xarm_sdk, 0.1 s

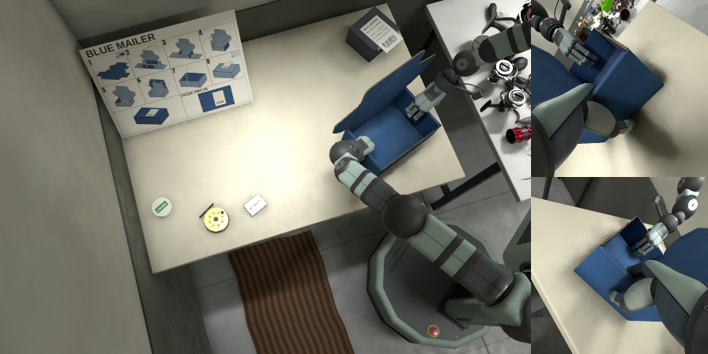R 455 -218 44, 0 0 -100, 31 95 0, 13, tips 14 34 101, 18 60 104, 3 61 104, -10 61 102. L 525 -5 16, 2 0 -100, 24 97 1, 20, tips 13 -23 104, 18 -55 105, 3 -55 105, -10 -56 102. Base. Camera 478 509 1291, 18 -22 -96, -80 -60 -1
right.set_servo_cartesian([454.6, -218.1, 43.9, 179.8, -0.2, 162.0])
right.set_gripper_position(139)
right.move_thumb(13.7, 34.5, 100.7)
right.move_index(17.6, 59.8, 104.2)
right.move_middle(2.8, 60.7, 104.2)
right.move_ring(-10.0, 61.3, 101.9)
left.set_servo_cartesian([525.1, -5.4, 16.4, 179.6, 1.3, 166.1])
left.set_gripper_position(208)
left.move_thumb(12.7, -23.0, 104.1)
left.move_index(17.8, -55.3, 105.5)
left.move_middle(3.2, -55.4, 105.4)
left.move_ring(-10.0, -55.9, 101.9)
base.move(0.0, 0.0, 0.0)

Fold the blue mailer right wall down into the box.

right.set_servo_cartesian([455.1, -221.4, 40.3, 180.5, -0.5, 161.6])
right.set_gripper_position(4)
right.move_thumb(17.7, 60.9, 84.5)
right.move_index(16.8, 38.5, 97.5)
right.move_middle(3.5, 47.4, 100.5)
right.move_ring(-9.9, 57.2, 101.1)
left.set_servo_cartesian([522.7, -0.7, -0.1, 179.4, 0.1, 166.3])
left.set_gripper_position(209)
left.move_thumb(12.9, -22.3, 104.0)
left.move_index(17.8, -55.4, 105.5)
left.move_middle(3.2, -55.3, 105.5)
left.move_ring(-10.0, -55.8, 101.9)
base.move(-0.1, 0.0, 0.0)
